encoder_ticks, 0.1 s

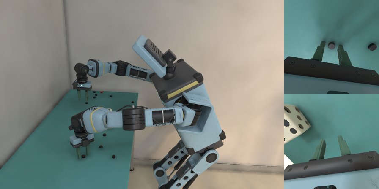R joints 129 25 -91 63 -84 97 -39, 638 -201 153, 1 0 -100, 98 -22 1, 36. L joints 132 28 -120 75 -72 71 -19, 607 215 18, -1 0 -100, -87 -50 1, 36. Torso joints 383. Base. Camera 477 1219 786, -15 -91 -39, -99 14 5
3515,2332,1014,2760,1097,3149,1599,36,3549,2367,683,2906,1234,2859,1833,36,383,0,0,2048

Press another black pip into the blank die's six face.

3515,2332,1014,2760,1097,3149,1599,36,3548,2368,683,2907,1233,2857,1833,36,383,0,0,2048
